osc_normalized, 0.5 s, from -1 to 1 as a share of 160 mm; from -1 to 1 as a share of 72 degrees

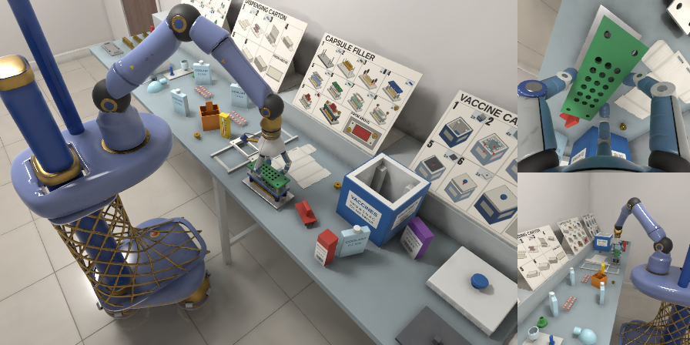R 401 -377 92, 2 -2 -100, 100 9 2, 66, tips 0 -49 147, 31 20 147, -31 20 147. Base. Camera -156 -1031 906, 44 57 -69, 79 -61 0

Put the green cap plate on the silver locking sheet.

[0.000, -0.002, -0.089, 0.000, 0.000, 0.000, 0.28, 0.000, 0.000, 0.000, 0.000, 0.000, 0.000, 0.000, 0.000, 0.000, 0.000, 0.000, 0.000]
